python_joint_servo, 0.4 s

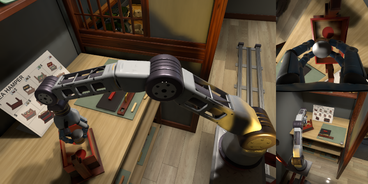R joints -17 46 57 5 80 -27, 964 224 188, -7 7 -100, 73 69 -1, 37, tips 19 -27 146, 18 26 146, -18 27 146, -18 -27 146. Torso joints 338. Base. Camera 514 485 856, 31 -61 -72, -93 -36 -10
arm.servo_j([-0.297, 0.801, 0.999, 0.087, 1.393, -0.477])
arm.gripper.move(0.037)
arm.move_thumb(0.019, -0.027, 0.146)
arm.move_index(0.018, 0.026, 0.146)
arm.move_middle(-0.018, 0.027, 0.146)
arm.move_ring(-0.018, -0.027, 0.146)
torso.move(0.338)
base.move(0.000, 0.000, 0.000)

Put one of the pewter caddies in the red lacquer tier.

arm.servo_j([-0.346, 0.861, 0.985, 0.095, 1.339, -0.436])
arm.gripper.move(0.023)
arm.move_thumb(0.018, -0.019, 0.144)
arm.move_index(0.018, 0.014, 0.143)
arm.move_middle(-0.018, 0.014, 0.143)
arm.move_ring(-0.018, -0.015, 0.142)
